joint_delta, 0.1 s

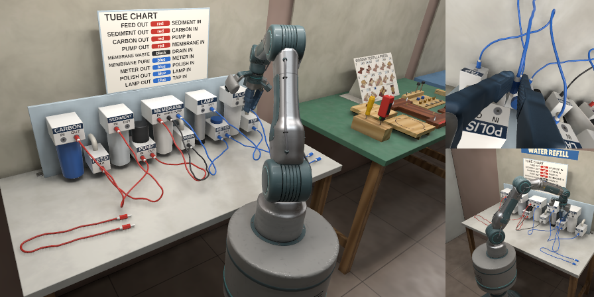R joints 18 27 88 7 60 -39, 612 -159 214, 11 7 -99, -31 95 3, 12. Torso joints 96. Base. Camera -648 506 796, 80 -35 -49, -37 -93 6

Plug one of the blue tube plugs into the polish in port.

R486541440482501567496 B500500500
